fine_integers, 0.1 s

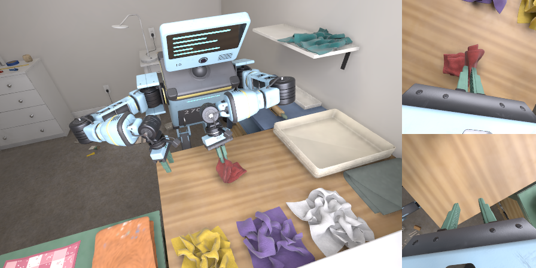R 426 -231 852, 6 16 -98, 94 -35 0, 44. L 486 -7 871, 33 15 -93, 15 -98 -10, 6. Base. Camera 1044 -200 1488, -76 15 -63, 26 96 -8
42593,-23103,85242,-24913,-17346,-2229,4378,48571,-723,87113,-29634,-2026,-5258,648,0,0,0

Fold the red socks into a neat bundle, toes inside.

42591,-23090,85249,-24915,-17348,-2224,4378,48212,1509,86553,-30836,-2489,-5579,533,-7,-1,0
